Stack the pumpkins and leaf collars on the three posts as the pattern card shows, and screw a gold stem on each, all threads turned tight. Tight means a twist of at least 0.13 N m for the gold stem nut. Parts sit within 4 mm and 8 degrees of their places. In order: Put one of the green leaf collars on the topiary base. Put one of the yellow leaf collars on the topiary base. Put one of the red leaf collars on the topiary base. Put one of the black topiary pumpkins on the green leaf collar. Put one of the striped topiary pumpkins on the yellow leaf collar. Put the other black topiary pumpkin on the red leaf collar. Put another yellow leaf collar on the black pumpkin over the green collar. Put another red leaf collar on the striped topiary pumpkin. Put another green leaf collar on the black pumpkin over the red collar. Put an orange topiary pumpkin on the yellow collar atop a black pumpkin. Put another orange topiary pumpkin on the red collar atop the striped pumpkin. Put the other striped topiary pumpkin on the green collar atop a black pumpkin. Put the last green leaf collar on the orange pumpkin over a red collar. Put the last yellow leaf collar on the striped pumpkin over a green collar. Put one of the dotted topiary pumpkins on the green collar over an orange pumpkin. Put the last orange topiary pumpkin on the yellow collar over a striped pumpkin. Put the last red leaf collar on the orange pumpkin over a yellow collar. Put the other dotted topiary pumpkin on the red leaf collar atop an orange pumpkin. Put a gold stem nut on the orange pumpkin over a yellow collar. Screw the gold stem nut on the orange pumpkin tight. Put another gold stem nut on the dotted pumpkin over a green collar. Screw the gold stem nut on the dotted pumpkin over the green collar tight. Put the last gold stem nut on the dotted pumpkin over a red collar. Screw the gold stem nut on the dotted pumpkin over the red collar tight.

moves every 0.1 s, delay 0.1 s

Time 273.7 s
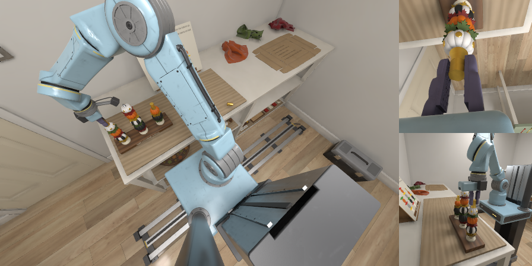C562 R401619322500600500557500418017e474530326

R496501499500554500500
R496501500500555499500
R496501501500556499500
R497501501500556500500
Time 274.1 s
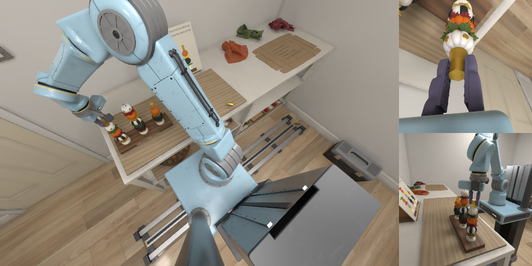C562 R400619322500600500478500402017e472529319

R497501502500556500500
R498501503500557500500e495500491
R498501503500557500500
R499501504499556500500
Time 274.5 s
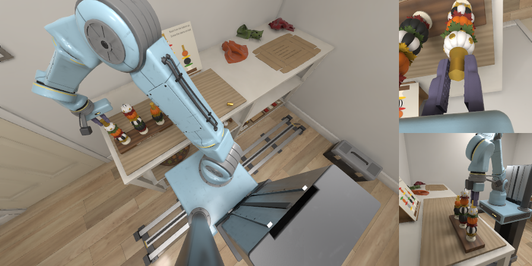C562 R398619323500600501412500452017e470528313

R500501504499556500500
R501501504500557500500
R502501504500557500500
R503501503500556500500
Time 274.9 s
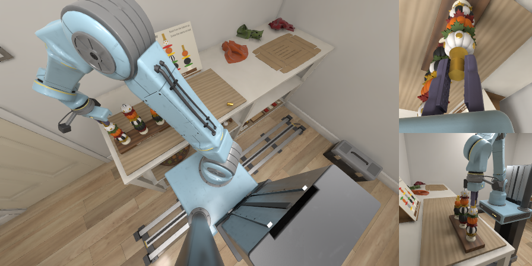C562 R398619325500600500406500534017e468528308

R503501503500557500500
R504501502500556500500
R503501501500544500500
R502501500500521500500
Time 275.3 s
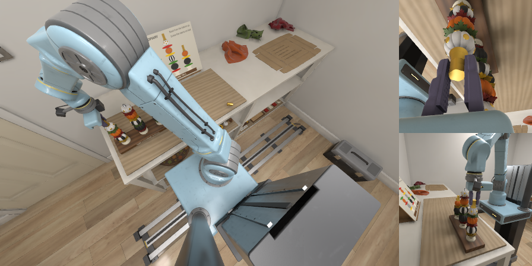C562 R399619326500600500461500592017e466528302

R501501500500506500500
hold
hold
R500501500500497500510
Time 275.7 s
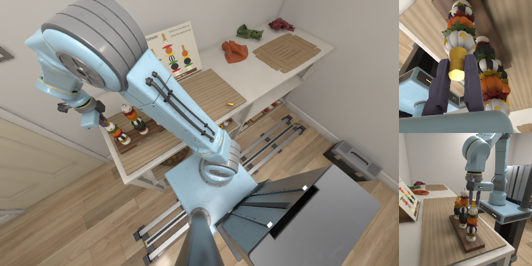C562 R400619326500600500472500596017e466528301

R499501500500492500500
R497501500500473500500
R494500500500454500500
R494500499500444500500
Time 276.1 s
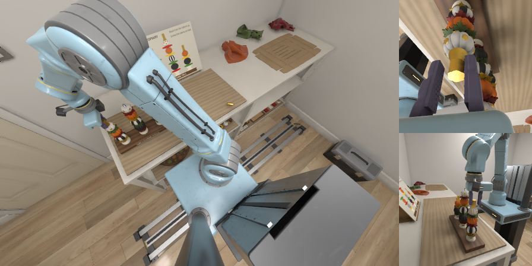C562 R398619326500600500438500579027e466528304

R496500497500443500500e502502517
R497500494500444500500
R498500494500444500500
R499500493500443500500
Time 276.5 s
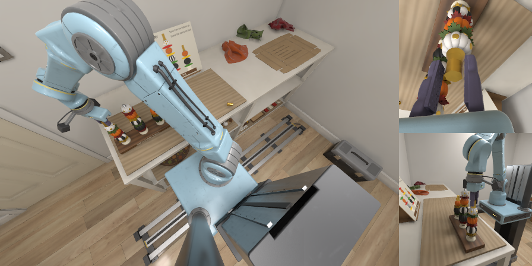C562 R397619324500600500400500505027e467529310

R501500494500444500500
R503500495500443500500
R504500495500443500500
R505500495500443500500
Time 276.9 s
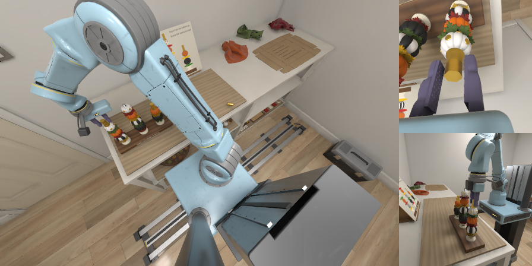C562 R398619322500600500423500436027e469529313

R505500496500444500500
R506500498500444500500
R506500500500445500500e508502516
R507500501500446500500e508503517
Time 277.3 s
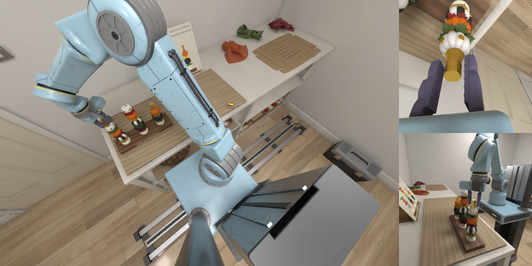C562 R400619321500600500507500400027e472529321

R506500502500446500500
R505500502500445501500
R505500504500446500500
R504500505500446500500
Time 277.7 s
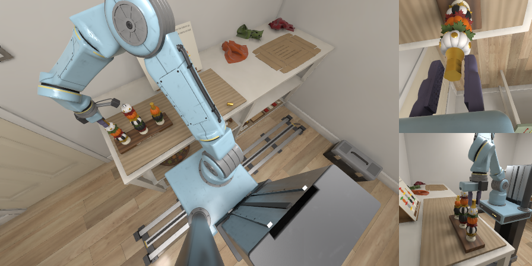C562 R402619322500600500571500429027e475530325

R502500505500447500500
R502500506500448500500
R500500505500448500500
R497500504499448500500
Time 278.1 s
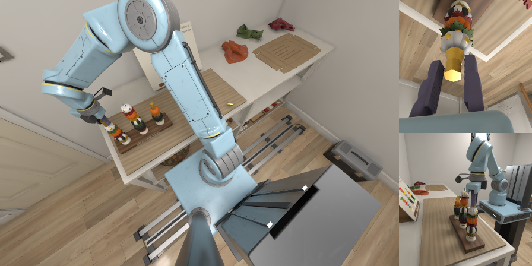C562 R404619324500600501600500501027e477532332

R495500504499456500482e499514521
R497500502500477500500e500510515
R499500500500501500500
R500500497500527500500
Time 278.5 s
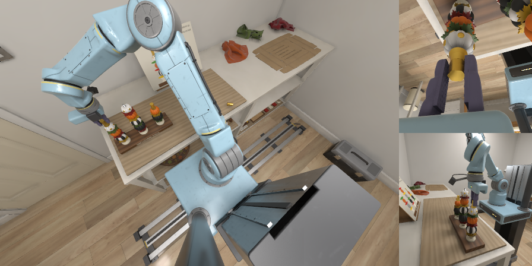C562 R402619325500600500588500548018e477537339

R501500496500544500500
R500500496500551500500
R500500496500552500500
R499500496500553500500
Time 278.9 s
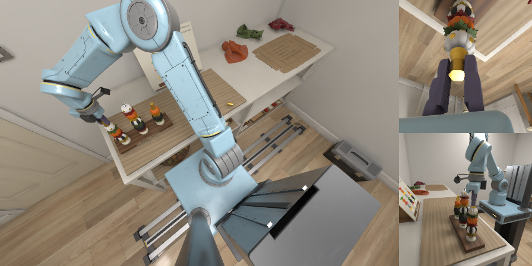C562 R402619324500600500599500486017e476534334

R498500496500553500500e496495486
R497500496500554500500e495496487
R497501497500555500500
R496501498500554500500
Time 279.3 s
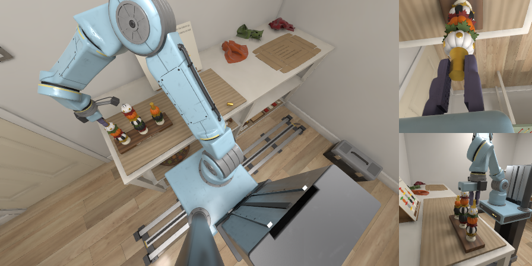C562 R401619322500600500558500419017e475531328

R496501498500554500500
R496501499500554500500
R496501500500555500500
R496501501500556500500
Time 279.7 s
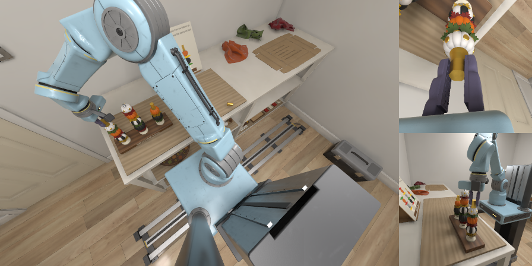C562 R400619322500600500471500404017e472529319

R496501502500557500500
R497501503499557500500
R498501503499557500500e495500491
R498501504500556500500
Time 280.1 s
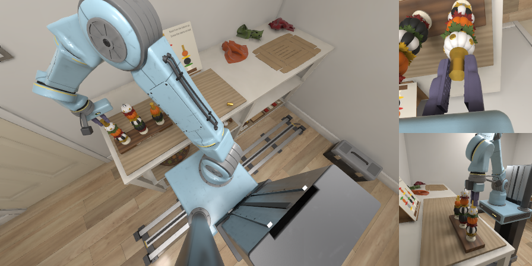C562 R398619323500600500413500450017e470529315

R499501504500556500500
R500501504500557500500
R501501504500557500500
R502501504500557500500
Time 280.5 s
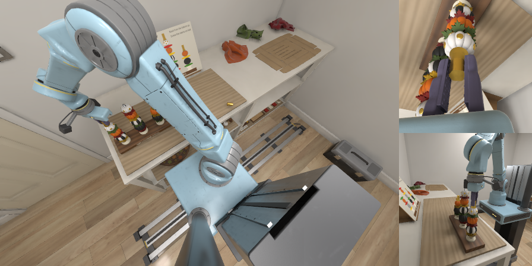C562 R398619325500600500405500532017e468528310

R503501503500557500500
R503501502500556500500
R503501502500546500500
R502501501500524500500e500499498
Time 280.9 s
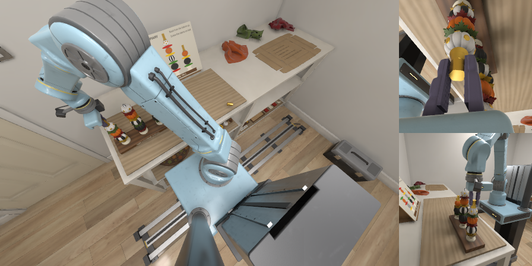C562 R399619326500600500460500592017e466528304

hold
hold
hold
R500501500500498500510
R499501500500492500500
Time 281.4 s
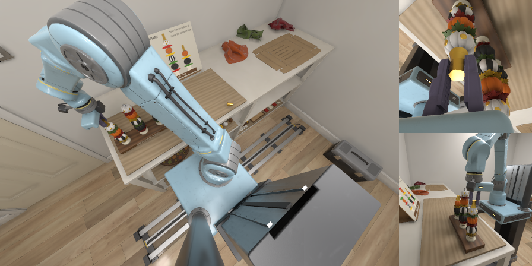C562 R399619326500600500472500596017e466528303

R497501501500473500500
R494500501500454500500
R494500499500445500500
R495500496500443500500
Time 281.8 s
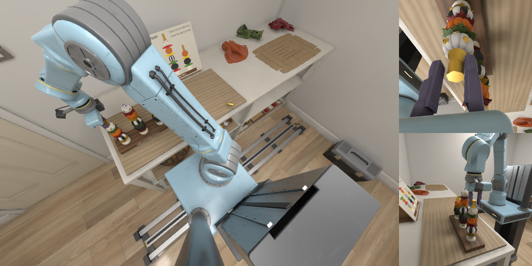C562 R398619326500600500439500579027e466528306

R497500494500443500500
R499500494500444500500
R500500494500443500500
R501500494500443500500
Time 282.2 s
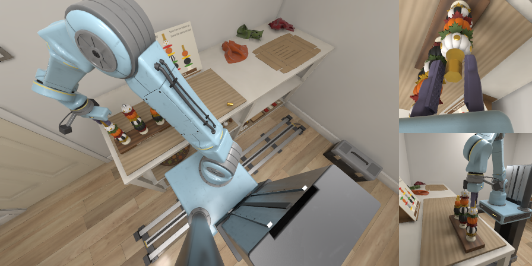C562 R397619324500600500400500495027e468529312

R502500494500443500500e506502515
R504500494500444500500
R505500496500444500500
R505500496500443500500
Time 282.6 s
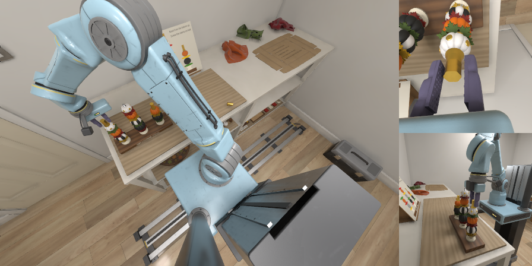C562 R398619321500600500438500422027e470529318

R506500498500444500500
R507500500500445500500
R507500500500445500500
R505500502500446500500
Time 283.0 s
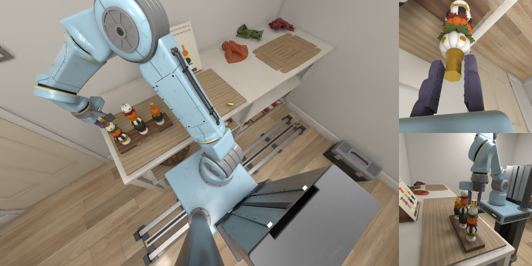C562 R400619321500600500507500400027e473530322

R505500503500447500500
R505500504500447500500e507505519
R504500505500446500500
R502500506500447500500
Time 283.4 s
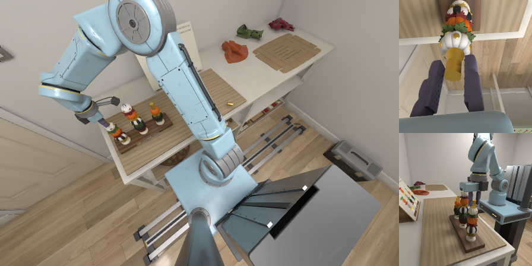C562 R403619322500600500577500436027e475531329

R502500505500448500500
R500500505500448500500
R497500505499448500500e501514521
R495500503499455500483e499515520
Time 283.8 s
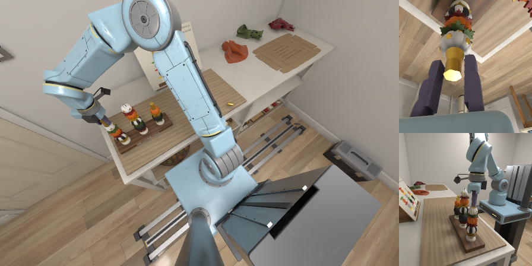C562 R403619324500600501598500520027e477536338

R497501502500476500500
R499500499500501500500e498497495
R500500497500527500500e498489483
R500500496500545500500
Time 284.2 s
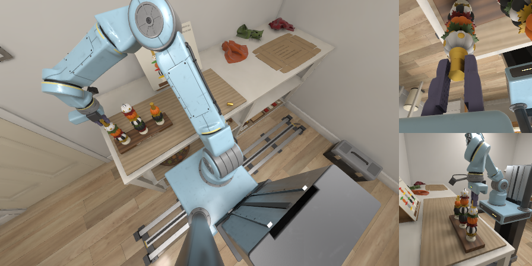C562 R402619325500600500589500546017e476537340

R500500496500552500500
R499500496500554500500
R498500496500554500500
R498500496500554500500
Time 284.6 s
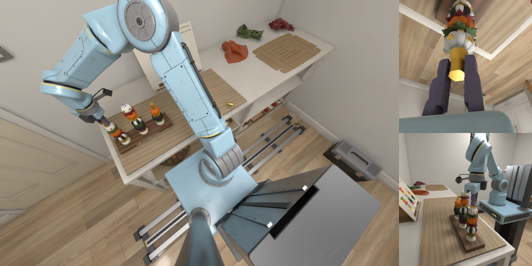C562 R402619323500600500594500465017e475532330

R497500497500554500500
R497500497500555499500
R496500498500555499500
R496501499500554499500
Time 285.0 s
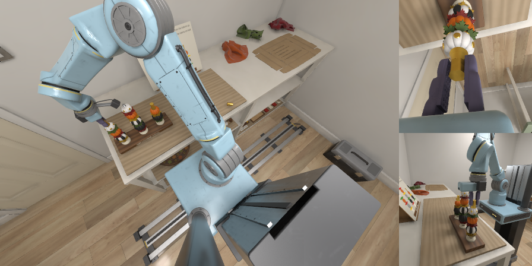C562 R401619322500600500548500412017e474530324

R496501499500554499500
R496501500500555499500e494499489
R496501501500556500500e494500490
R497501502500556500500
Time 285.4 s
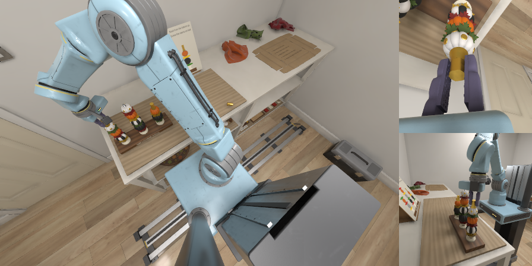C562 R399619322500600500468500405017e471529318

R497501502500556500500
R498501503500557500500
R498501503500557500500
R499501504500557500500
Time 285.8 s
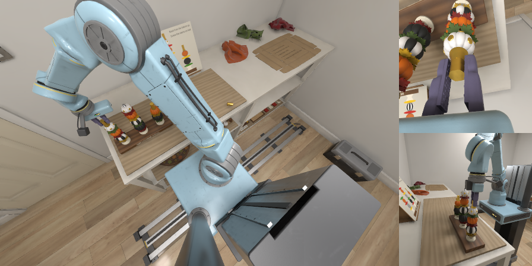C562 R398619324500600500404500471017e468528311

R500501504500557500500
R501501503500557500500
R502501503500557500500
R503501503500556500500
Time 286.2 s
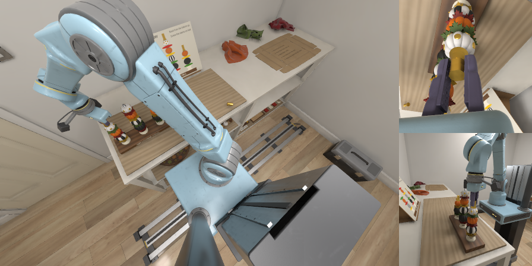C562 R398619325500600500410500544017e467528307

R503501502500557500500e498499490
R503501501500544500500
R501501500500521500500
R500501500500506500500
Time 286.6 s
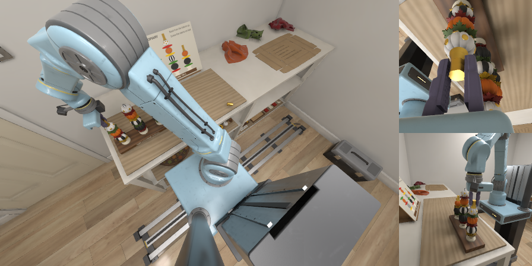C562 R399619326500600500470500595017e466528302

hold
hold
R499501500500497500510
R499501500500492500500
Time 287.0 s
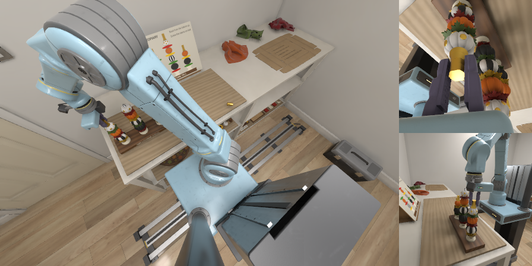C562 R400619326500600500472500596017e466528302

R496501500500474500500
R494500500500454500500
R494500499500444500500
R496500497500443500500
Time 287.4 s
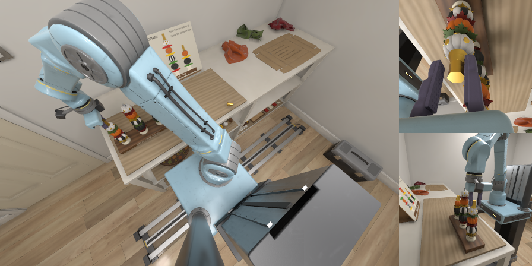C562 R398619326500600500439500579027e466528305

R497500495500444500500
R498500494500444500500
R500500494500443500500
R501500494500444500500
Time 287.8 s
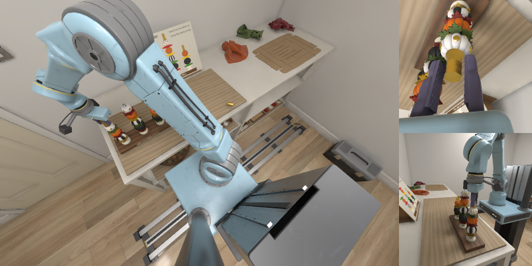C562 R397619324500600500400500495027e467529311

R502500494500443500500
R504500495500443500500e506501515
R505500496500443500500
R506500497500444500500
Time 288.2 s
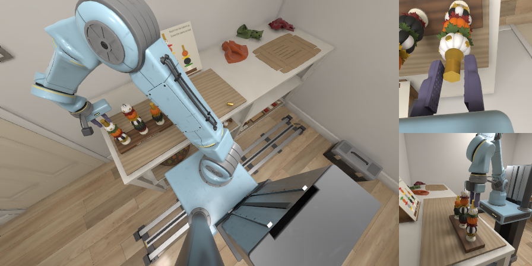C562 R398619322500600500438500421027e470529317

R506500497500444500500
R506500499500445500500
R506500501500446500500
R506500502500447500500
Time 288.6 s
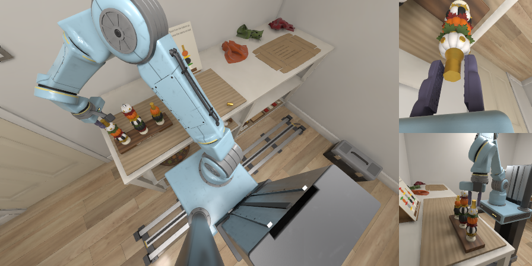C562 R400619321500600500507500400027e472530321

R506500503500446500500
R505500504500446500500e507505519
R504500505500446500500
R503500505500446500500
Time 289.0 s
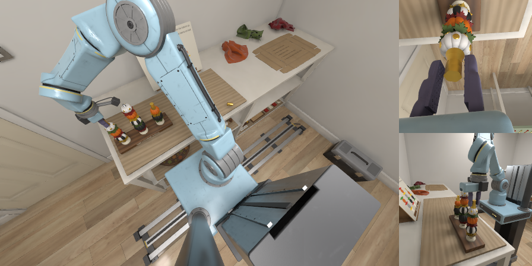C562 R403619322500600500577500436027e475531328

R501500505500447500500
R499500505500448500500
R496500505499448500500
R496500504499456500483e500514520
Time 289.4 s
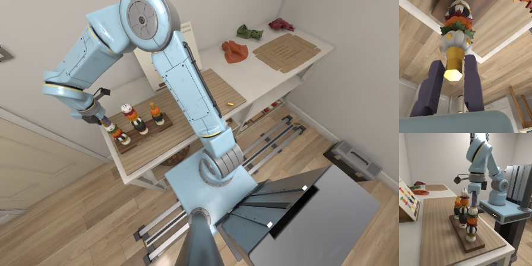C562 R403620324500600501599500511027e476534335

R497500502500477500500e500510514
R498501500500501500500e499499498
R500501497500527500500e498489482
R500501496500544500500
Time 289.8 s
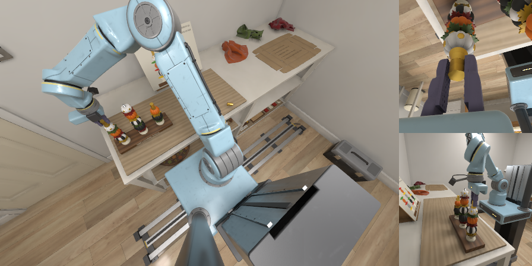C562 R402619325500600500589500545018e476537339

R500501496500552500500
R499501495500554500500
R498501496500555500500
R497501496500555500500
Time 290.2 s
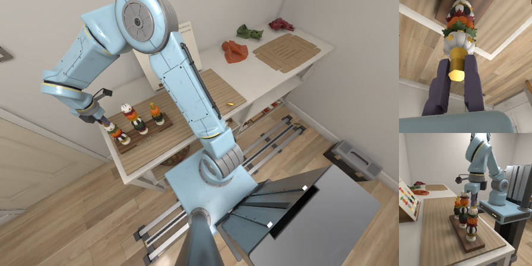C562 R402619324500600500597500475017e475532331

R497501496500554500500
R496501497500554499500
R496501498500554499500
R496501499500554499500
